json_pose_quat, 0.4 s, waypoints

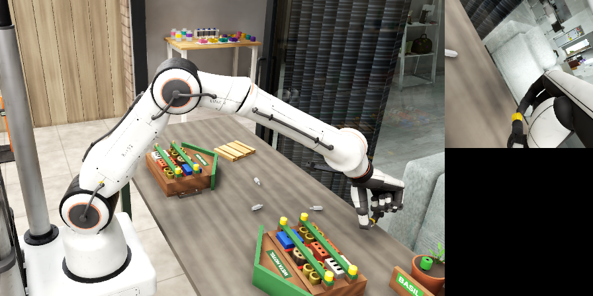R 752 -254 75, 10 -30 -95, 95 31 0, 3, tips 24 48 154, 26 81 156, 9 64 89, -15 60 80, -31 59 72. Base. Camera -35 -834 720, 42 79 -44, 89 -45 4
{"arm": {"position": [0.752, -0.254, 0.075], "rotation": [0.132, 0.580, 0.798, -0.095], "gripper": 0.003, "thumb": [0.024, 0.048, 0.154], "index": [0.026, 0.081, 0.156], "middle": [0.009, 0.064, 0.089], "ring": [-0.015, 0.060, 0.080], "little": [-0.031, 0.059, 0.072]}, "base": [0.000, 0.000, 0.000]}

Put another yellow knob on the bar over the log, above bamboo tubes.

{"arm": {"position": [0.710, -0.162, 0.085], "rotation": [0.140, 0.463, 0.872, -0.076], "gripper": 0.000, "thumb": [0.026, 0.059, 0.149], "index": [0.028, 0.070, 0.151], "ring": [-0.015, 0.061, 0.079], "little": [-0.030, 0.059, 0.073]}}
